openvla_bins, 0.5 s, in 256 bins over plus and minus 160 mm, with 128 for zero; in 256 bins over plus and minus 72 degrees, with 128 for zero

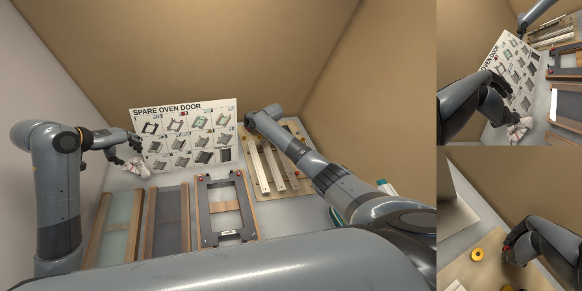R 165 -92 892, 0 57 82, -40 -75 53, 10, tips 17 32 124, 25 59 125, 6 57 125, -13 41 59. L -295 31 549, 0 57 82, -60 66 -45, 45, tips 17 -16 124, 26 -78 124, 6 -78 124, -15 -78 121. Base. Camera 675, 0 -57 -82

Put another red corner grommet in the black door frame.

129 94 80 128 128 128 0 128 128 128 128 128 128 128 128 128 128 128 128 128 128 128 128 128 128 120 128 128 128 128 128 128 128 128 128 128 128 128 128 128 128
